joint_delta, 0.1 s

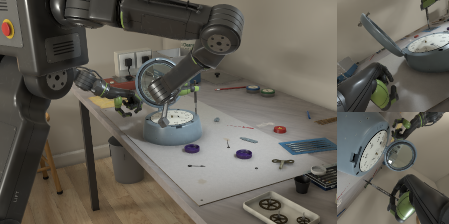R joints 71 63 -130 125 123 66 -138, 448 -244 180, 92 -35 -15, 35 94 -1, 0, tips 18 36 106, 19 53 107, 6 45 63, -11 43 56, -22 42 51. L joints 49 40 -96 98 -13 -25 92, 450 45 25, 16 -34 -93, -83 47 -31, 3, tips 17 -34 107, 18 -60 107, 6 -43 74, -10 -40 66, -21 -39 59. Torso joints 472. Base. Camera -638 -989 554, 74 59 -33, 61 -79 -4

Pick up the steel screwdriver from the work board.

R479486512487495517498500t500504499i501495496m500500500r500500500l500500500 L502502499504502498499501t500500500i500500500m500500499r500500500l500500500 T498 B500500500
